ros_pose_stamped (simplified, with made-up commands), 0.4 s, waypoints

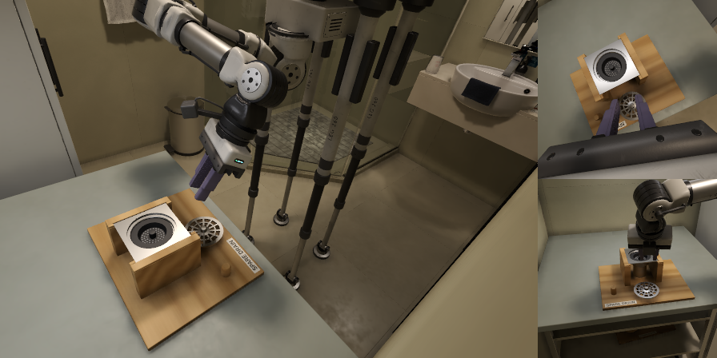R 678 201 969, 45 -17 -88, -33 -94 1, 27. Camera 927 562 1358, -61 -48 -63, -70 71 13
pose: {position: {x: 0.6778, y: 0.2007, z: 0.9687}, orientation: {x: 0.955, y: -0.163, z: 0.244, w: 0.046}}
gripper: {position: 0.0274}

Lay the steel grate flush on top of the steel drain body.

pose: {position: {x: 0.6618, y: 0.2045, z: 0.8888}, orientation: {x: 0.971, y: -0.020, z: 0.236, w: 0.010}}
